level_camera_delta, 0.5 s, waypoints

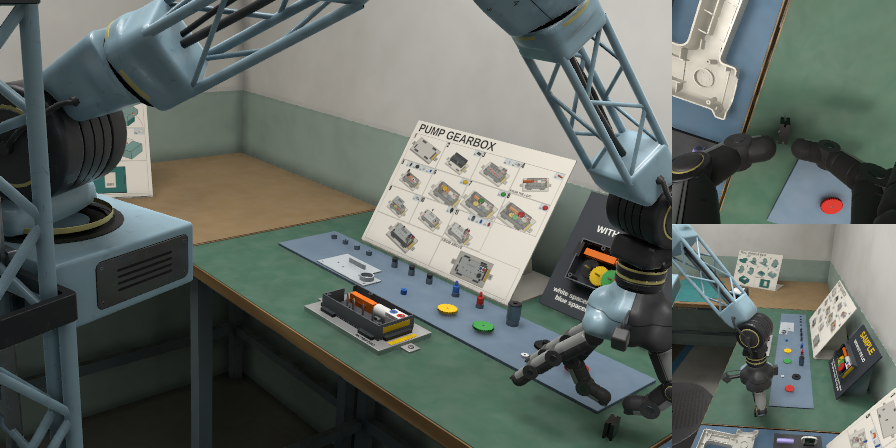R 404 532 884, 1 100 0, -84 1 54, 15, tips 0 -20 158, 30 125 157, 0 18 160, -30 125 157. Camera 579, 2 32 95, 100 -5 0

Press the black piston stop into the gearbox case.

R499515501500508500501t500500500i500501499m500500500r500501499
